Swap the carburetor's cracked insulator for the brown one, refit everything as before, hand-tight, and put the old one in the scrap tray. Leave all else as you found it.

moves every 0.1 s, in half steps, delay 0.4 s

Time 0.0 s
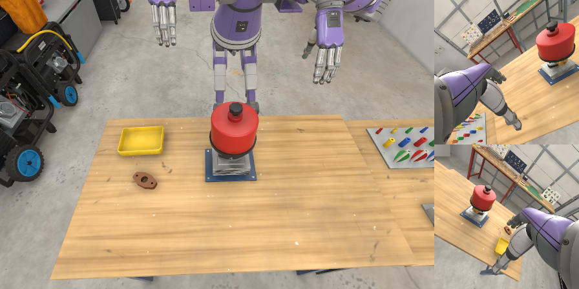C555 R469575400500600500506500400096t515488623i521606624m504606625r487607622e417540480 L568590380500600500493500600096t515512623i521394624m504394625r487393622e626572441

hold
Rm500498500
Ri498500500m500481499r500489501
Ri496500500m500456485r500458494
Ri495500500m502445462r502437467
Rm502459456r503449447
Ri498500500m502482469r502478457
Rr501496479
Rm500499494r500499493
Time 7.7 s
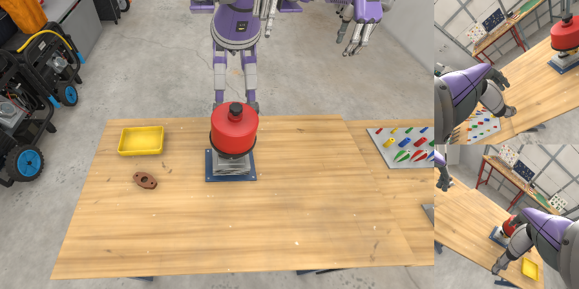C555 R532568398500600500507500400072t515488623i515605624m506544574r490540566e458542433 L591580392500600500493500600050t515486624i524421625m506421625r490460566e641570456

B522485497
B535477495
B544471494
B548468494
B550467494
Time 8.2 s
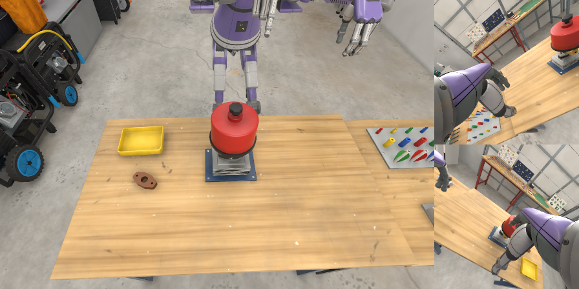C555 R531568397500600500507500400072t515488623i515605624m506544574r490540566e457542431 L591580391500600500493500600050t515486624i524421625m506421625r490460566e640570455

B548468494
B540473495
B530480496
B519487498
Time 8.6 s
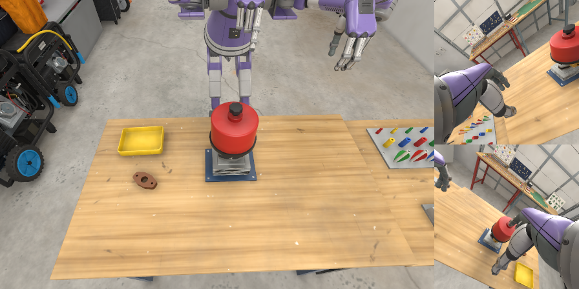C555 R519568379500600500505500400072t515488623i515605624m506544574r490540566e446542415 L578580373500600500495500600050t515486624i524421625m506421625r490460566e629570436

hold
hold
hold
hold
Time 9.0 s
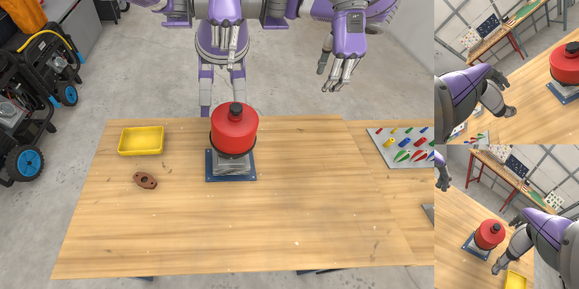C555 R506568361500600500504500400072t515488623i515605624m506544574r490540566e434542399 L565580353500600500496500600050t515486624i524421625m506421625r490460566e618570417

hold
R498502498
hold
hold
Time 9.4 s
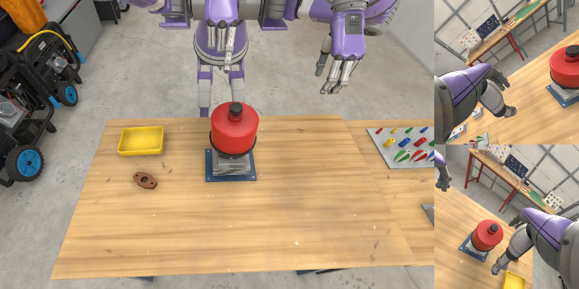C555 R505568360500600500504500400072t515488623i515605624m506544574r490540566e432542397 L565580353500600500496500600050t515486624i524421625m506421625r490460566e616570415

hold
R500514482t500501500i500499500
R502528462t500506502i500494502
R504546440t500512501i500489501
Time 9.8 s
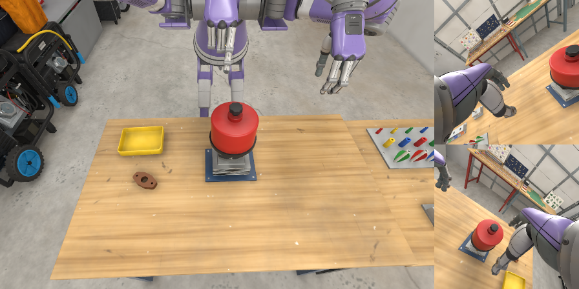C555 R505568360500600500504500400072t515488623i515605624m506544574r490540566e432542397 L565580352500600500496500600050t515486624i524421625m506421625r490460566e616570415

R504558432t500515501i500485501
R502572444i500488500
R502576462t500510500i500490500e496536486
R500564482t500512500i500488500
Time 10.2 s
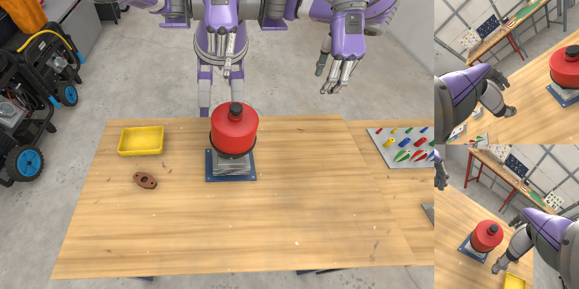C555 R505570358500600500504500400070t515489623i516604624m506544574r490540566e433544396 L564580352500600500496500600050t515486624i524421625m506421625r490460566e616570415

R500546494t500513500i500489500
R500524500t500510500i500489500
Rt500508500i500495500
Rt500501500i500496500
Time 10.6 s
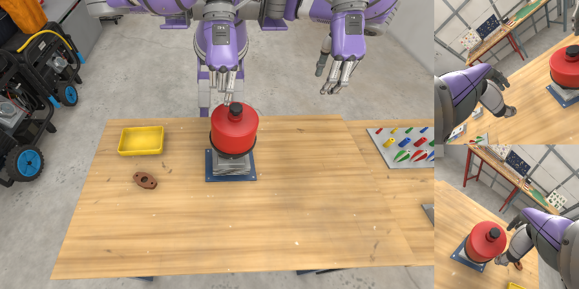C555 R506582346500600501504501400047t515504625i516588626m506544574r490540566e434551392 L564580352500600500496500600050t515486624i524421625m506421625r490460566e616570415

Rt500503500i499498500
R504500500t500503499i500493499
R524500500t500502500i500499500
R548500500i500501500
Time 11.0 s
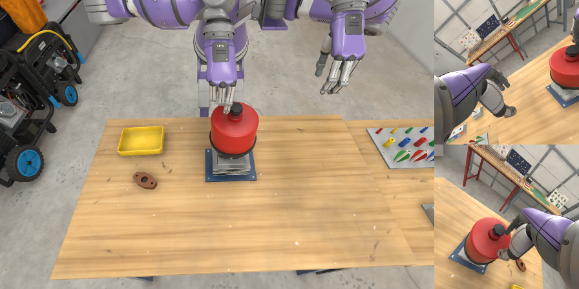C555 R506591345500600500504500400025t515518625i516574626m506543574r490540566e433554391 L564580352500600500496500600050t515486624i524421625m506421625r490460566e616570415

R564500504
R574500502
R552502472500496500500i503488500e548498490
R518500440i502489499e530502494
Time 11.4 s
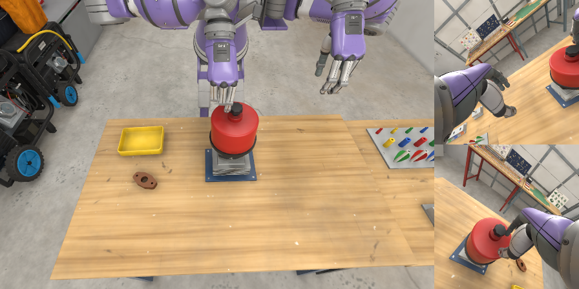C555 R507591344500600500503500400020t515522624i515570625m506543574r490540566e434554391 L564580352500600500496500600050t515486624i524421625m506421625r490460566e616570415

R476500446i500497500
R450500476i499500500
R436500494i499502500
R432500500t493502500
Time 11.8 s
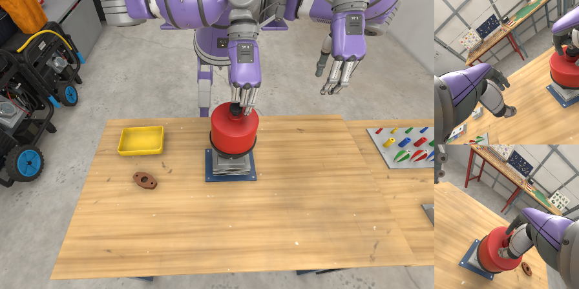C555 R519591342500600500504500400023t515521625i515574626m506543574r490540566e445553388 L565580352500600500496500600050t515486624i524421625m506421625r490460566e616570415

R444502528t488508499
R476502558t492512498
R520500554t497504499e500488504
R550498526t499500500e534484494
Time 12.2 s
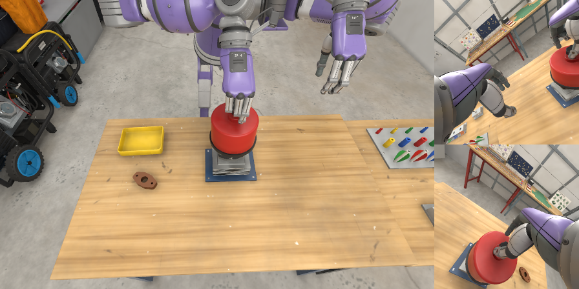C555 R513590336500600500505500400028t526515625i515572626m506543574r490540566e441555388 L565580352500600500496500600050t515486624i524421625m506421625r490460566e616570415

R564500506t501499500
R570502502t501499500i502493499
R550502472i503486499
R516498438i502489499
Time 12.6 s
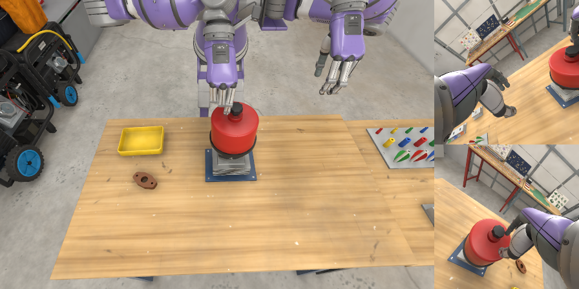C555 R507590344500600499504499400020t514523624i515573625m506543574r490540566e434554390 L564580352500600500497500600050t515486624i524421625m506421625r490460566e616570415

R476500446i500498500
R450502476e462506506
R438500494i499502500e442500514
R432500500t493502500
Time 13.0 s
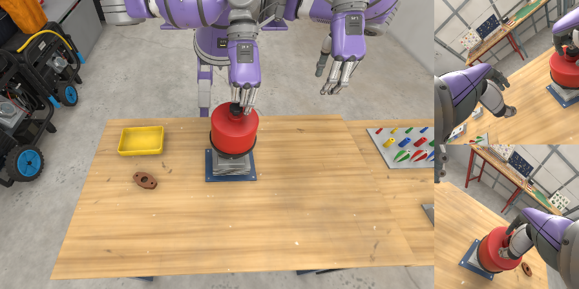C555 R519590342500600500504500400022t515522624i515573625m506543574r490540566e445553388 L565580352500600500496500600050t515486624i524421625m506421625r490460566e616570415

R446502528t489508500
R476502558t492512499
R520500554t497504500
R550498526t499500500
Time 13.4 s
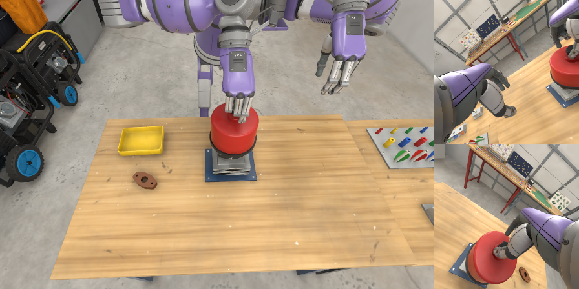C555 R513590336500600500505500400028t526514625i515571625m506543574r490540566e441554388 L565580352500600500496500600050t515486624i524421625m506421625r490460566e616570415

R566500506t501498500
R572502502i502494500e560488488
R550502474i503487500
R516498440i502489500
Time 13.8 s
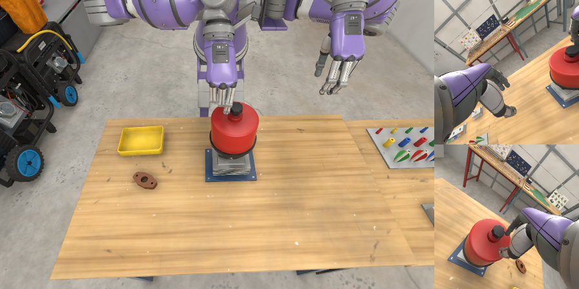C555 R506590343500600499504499400020t514522624i515572625m506543574r490540566e434554391 L564580352500600500497500600050t515486624i524421625m506421625r490460566e616570415

R476500444i500497500
R450502474i499501500
R438500494
R432500500t494503500
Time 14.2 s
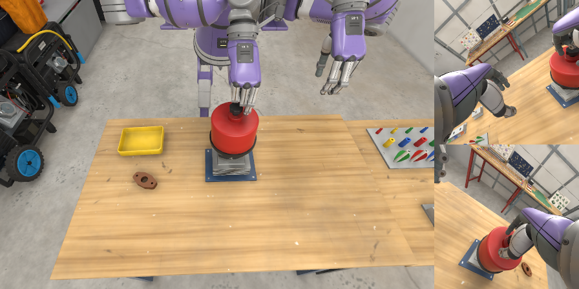C555 R519590342500600500504500400022t514521624i515574625m506543574r490540566e445553388 L565580352500600500496500600050t515486624i524421625m506421625r490460566e616570415

R446502528t492508500e446496518
R478502560t492512499e464488516
R522500556t497504499e500488504
R550498526t499501500e534490492
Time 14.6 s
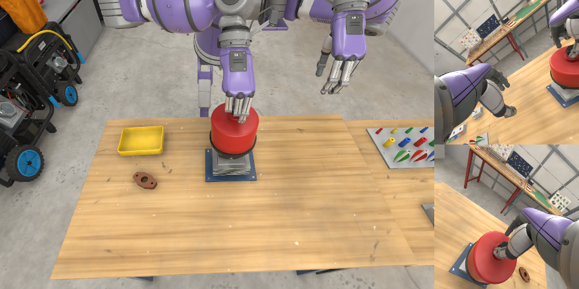C555 R513590336500600500505500400029t525514625i515572625m506543574r490540566e441555388 L565580352500600500496500600050t515486624i524421625m506421625r490460566e616570415

R564502506t501499500
R570502500
R552502472i503486499
R518500440i502488499
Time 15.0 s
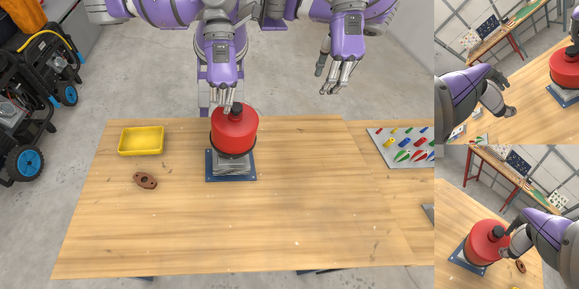C555 R507590344500600499504499400020t514523624i515572625m506543574r490540566e434554391 L564580352500600500497500600050t515486624i524421625m506421625r490460566e616570415

R478500444i500497500
R450502474i499501500
R436500494e444502512
R430500500t493502500i500502500e440500516
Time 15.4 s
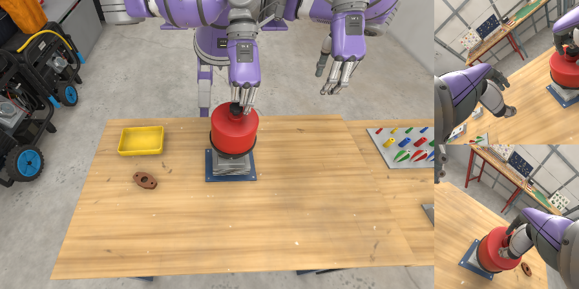C555 R518590344500600500504500400023t515522624i514576626m506543574r490540566e445553388 L565580352500600500496500600050t515486624i524421625m506421625r490460566e616570415

R446502528t488507499e444498518
R478502558t491511499e462496514
R522500554t498503499e504490502
R550498526e534490492
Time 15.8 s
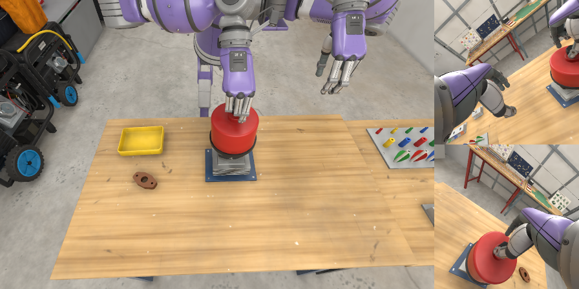C555 R513590336500600500505500400027t526515625i515571625m506543574r490540566e441555388 L565580352500600500496500600050t515486624i524421625m506421625r490460566e616570415

R564500506t502499500e556492486
R572502500i502493500e560494486
R550502472i503486500
R516500440i502489499
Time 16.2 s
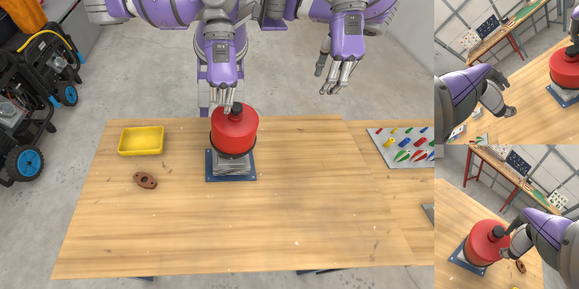C555 R507590344500600499504499400021t513522624i515573625m506543574r490540566e434554391 L564580352500600500497500600050t515486624i524421625m506421625r490460566e616570415

R476500446i500498499
R450500474
R438500494i499503500
R434502500t493503500e444502514
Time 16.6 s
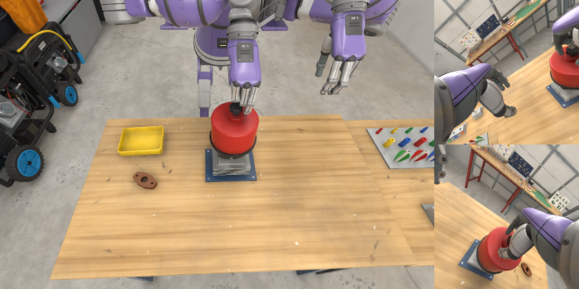C555 R519590342500600500504500400022t515521624i515573626m506543574r490540566e445553388 L565580352500600500496500600050t515486624i524421625m506421625r490460566e616570415

R446502528t489508500e444498518
R478502558t492512499e462490516
R522500554t497504499
R550498526t500501500
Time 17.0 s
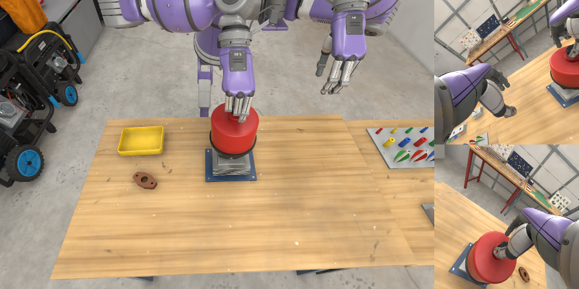C555 R513590336500600500505500400028t525514625i515571625m506543574r490540566e441555388 L565580352500600500496500600050t515486624i524421625m506421625r490460566e616570415

R564500506t501499500
R572502502i502493500
R552502472t501499500i503486500
R516498438i502489499
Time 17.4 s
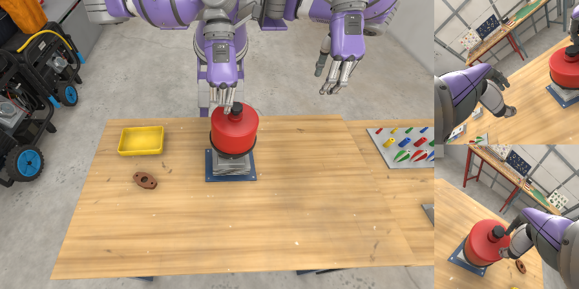C555 R507590344500600499504499400020t514523624i515573625m506543574r490540566e434553391 L564580352500600500497500600050t515486624i524421625m506421625r490460566e616570415

R476500444i500498500e496502500
R450502476i499501500e460502508
R436500494i499502500e444502512
R432500500t493501500e442510512
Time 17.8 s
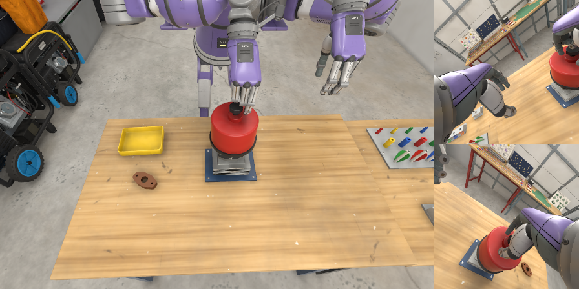C555 R519590343500600500504500400021t515522624i515573625m506543574r490540566e445553388 L565580352500600500496500600050t515486624i524421625m506421625r490460566e616570415

R446502528t488507499i500501500e446500516
R472504558t492512499
R494500556t497504499
Rt500501500
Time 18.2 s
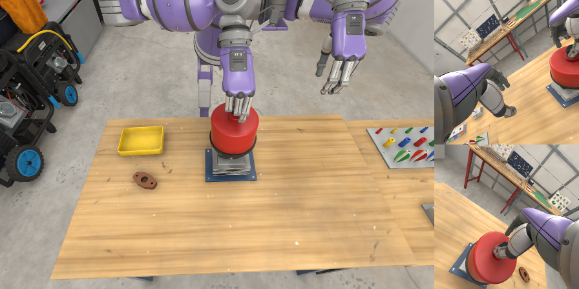C555 R513590336500600500505500400027t527515625i515571625m506543574r490540566e441554389 L565580352500600500496500600050t515486624i524421625m506421625r490460566e616570415

Rt501499500
hold
R504500500
R528500502
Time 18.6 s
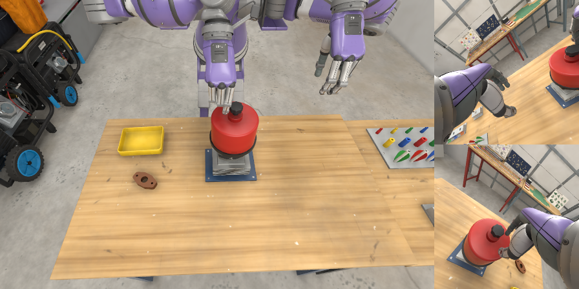C555 R506590344500600499504499400020t514522624i515572625m506543574r490540566e432554391 L564580352500600500497500600050t515486624i524421625m506421625r490460566e616570415

R552500500
R566500502
R572502502i502493500
R552502472i503487500
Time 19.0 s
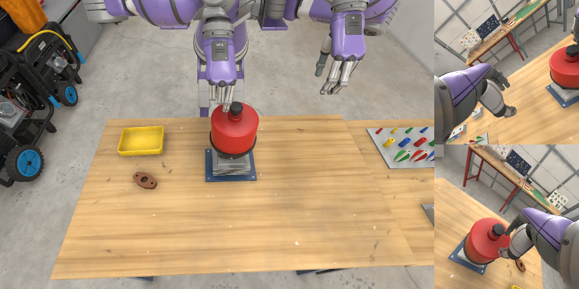C555 R506590345500600500504500400021t515522624i515572625m506543574r490540566e433553391 L564580352500600500496500600050t515486624i524421625m506421625r490460566e616570415

R516500438i502489499e534504492
R476500444i500498500
R450500476i499501500
R436498494
